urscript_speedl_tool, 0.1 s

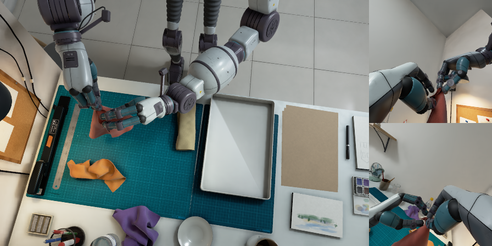R -237 704 270, 10 93 -34, 7 -35 -93, 0, tips 21 47 152, 25 67 154, 9 56 78. L -212 742 244, -97 0 -23, -13 80 58, 16, tips 21 -40 153, 30 -76 154, 6 -76 155. Base. Camera 1038, 1 96 29, 100 -1 0

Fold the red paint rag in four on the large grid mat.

speedl(in_tool([0.000, 0.000, 0.000, 0.00, 0.00, 0.00]), a=5) # right
rq_move(255) # right
set_thumb([0.000, 0.000, 0.000]) # right
set_index([0.000, 0.000, 0.000]) # right
set_middle([0.000, 0.000, 0.000]) # right
speedl(in_tool([0.001, 0.001, 0.005, 0.00, 0.00, 0.00]), a=5) # left
rq_move(220) # left
set_thumb([0.001, -0.014, 0.000]) # left
set_index([0.000, 0.000, 0.000]) # left
set_middle([0.000, 0.000, 0.000]) # left
set_base([0.000, 0.000, 0.00])
